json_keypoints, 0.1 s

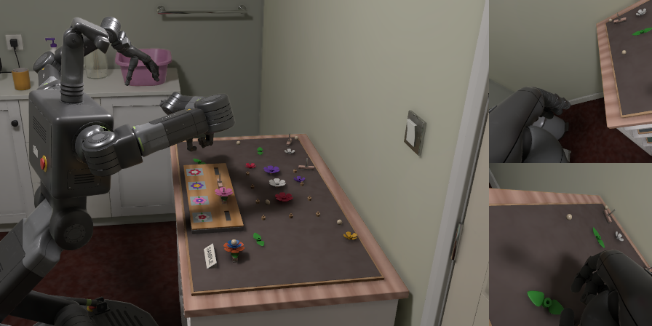R 488 60 66, 0 -1 -100, 99 13 0, 11, tips 17 28 107, 17 65 107, 6 43 74, -10 40 66, -21 39 60. L 401 339 264, 0 0 -100, -100 0 0, 96, tips 15 12 123, 21 -106 124, 4 -106 125, -13 -107 122, -28 -104 102. Base. Camera -379 -1551 893, 50 75 -43, 84 -54 2
{"right": {"points": [488.4, 60.8, 186.0, 473.0, 57.8, 66.0, 503.7, 61.9, 65.9], "thumb": [17.4, 28.3, 106.6], "index": [17.5, 65.4, 107.3], "middle": [6.2, 43.2, 73.9], "ring": [-9.8, 40.0, 65.8], "little": [-21.5, 39.4, 59.7]}, "left": {"points": [400.9, 338.9, 383.8, 343.1, 339.0, 263.8, 459.1, 339.1, 263.9], "thumb": [15.1, 12.0, 123.1], "index": [21.1, -105.6, 124.2], "middle": [4.0, -106.2, 125.3], "ring": [-12.6, -106.9, 121.5], "little": [-28.2, -104.4, 102.2]}, "base": [0.0, 0.0, 0.000]}

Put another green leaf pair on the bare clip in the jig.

{"right": {"points": [489.6, 64.5, 155.7, 475.1, 61.4, 35.7, 505.4, 67.0, 35.8], "thumb": [17.5, 28.1, 106.6], "index": [17.4, 65.2, 107.2], "middle": [6.1, 43.1, 73.9], "ring": [-9.9, 39.9, 65.7], "little": [-21.3, 39.5, 59.9]}, "left": {"points": [401.0, 338.1, 383.8, 343.0, 338.2, 263.8, 459.0, 338.3, 263.8]}}
